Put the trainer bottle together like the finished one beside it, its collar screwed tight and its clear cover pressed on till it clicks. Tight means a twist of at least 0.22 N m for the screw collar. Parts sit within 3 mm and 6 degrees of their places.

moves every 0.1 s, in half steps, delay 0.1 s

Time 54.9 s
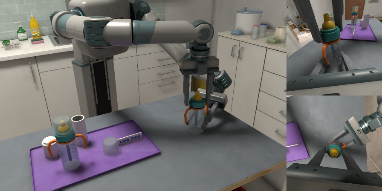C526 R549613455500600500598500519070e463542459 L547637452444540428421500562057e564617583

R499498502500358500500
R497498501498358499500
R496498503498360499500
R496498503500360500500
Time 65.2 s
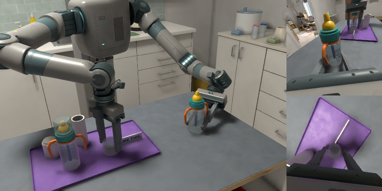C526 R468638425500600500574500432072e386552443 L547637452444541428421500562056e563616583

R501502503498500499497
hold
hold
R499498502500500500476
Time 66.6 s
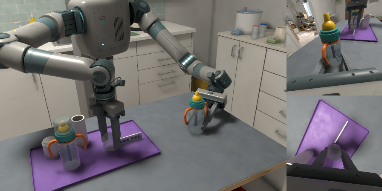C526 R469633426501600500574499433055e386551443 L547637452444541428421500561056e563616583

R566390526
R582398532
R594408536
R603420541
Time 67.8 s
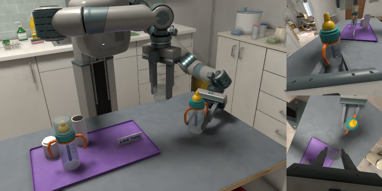C526 R517596443500600500574500432055e429532445 L547637452444541428421500561056e564616583

R622460547
R621478546
R616500546
R596532537
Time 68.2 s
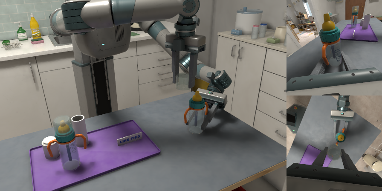C526 R537591450500600500574500433055e450528453 L547637452444541428421500561056e564616583

R571558529
R541564517
R518554509
R505534503
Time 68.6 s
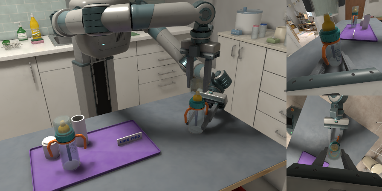C526 R549599455500600500574500432055e463533460 L547637452444541428421500561056e564616583

hold
hold
hold
hold
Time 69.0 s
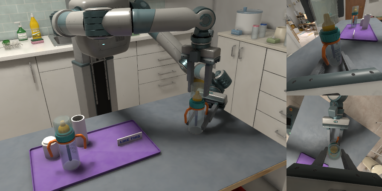C526 R550603455500600500574500433055e464535460 L547637452444541428421500561056e564616583

hold
hold
R495498502
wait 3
R497498501
hold
hold
R497504501
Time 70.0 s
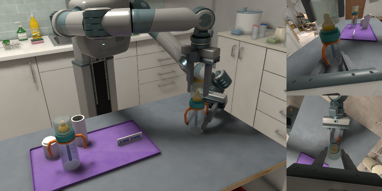C526 R549603455500600500574500433055e463535460 L547637452444541428421500561056e564616583

R497510501
R497516501
R497518501
R499516502
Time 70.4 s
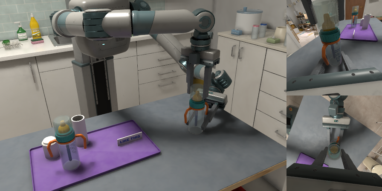C526 R549605455500600500574500433055e463536459 L547637452444541428421500561056e564616583

R499514502
hold
hold
hold
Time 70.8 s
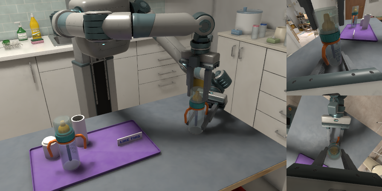C526 R549607454500600500574500432055e464538459 L547637452444541428421500561056e564616583

hold
R497508501
R497516501
R497524501
R497530501
R497532501
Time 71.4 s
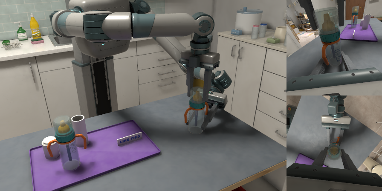C526 R549607455501600500574499433055e464538459 L547637452444540428421500561056e563616583

hold
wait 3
R497520501
R497512501
R497502501
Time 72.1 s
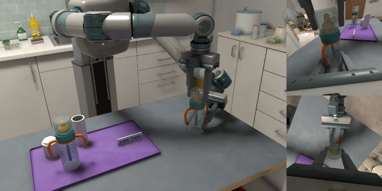C526 R549608455500600500574499433055e464538460 L547637452444541428421500561056e563616583

R496496503
R496494503
hold
hold
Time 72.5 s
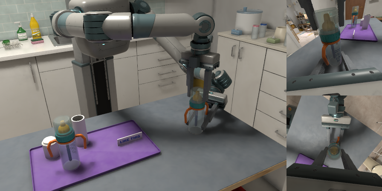C526 R549608454500600500574500432055e464538459 L547637452444541428421500561056e564616583

hold
R496498503500500500521
hold
R497500501
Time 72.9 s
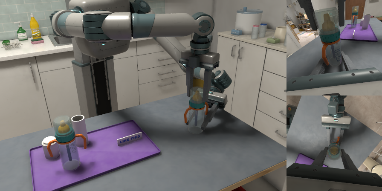C526 R549607455501600500574499432070e463538459 L547637452444541428421500561056e564616583

hold
R499498502500500500503 L499498502500500500515
R499486502
R499468502500500500505
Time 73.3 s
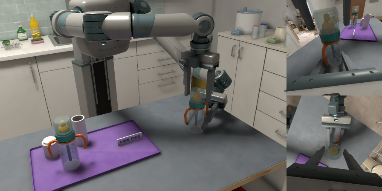C526 R549607454500600500574500432079e463538459 L547637452444541428421500561070e564616583

R497442501
R496420503500500500508 L501496503
R493402510 L509490514
R486398518500500500506 L521482529
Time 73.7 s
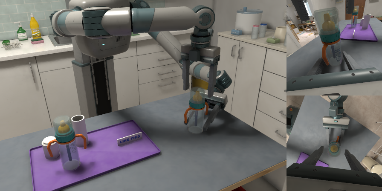C526 R549600454500600500574500432092e463534460 L547637452444541428421500561071e564616583

R477406531 L537468554
R469422542 L554454574500500500513
R467444541 L561440582
R473460533 L559434581500500500506
